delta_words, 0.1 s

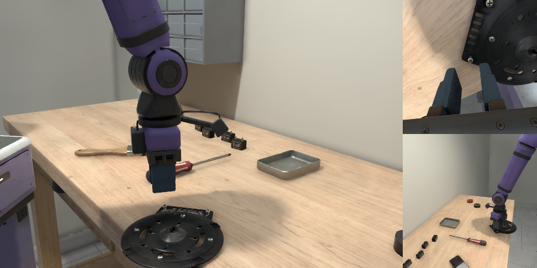R -66 268 604, 2 100 0, 23 0 -97, 28. Camera 331, 0 29 96, 100 -1 0

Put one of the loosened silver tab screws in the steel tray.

R right 1 down 25 away 1 tipaway 0 close 7
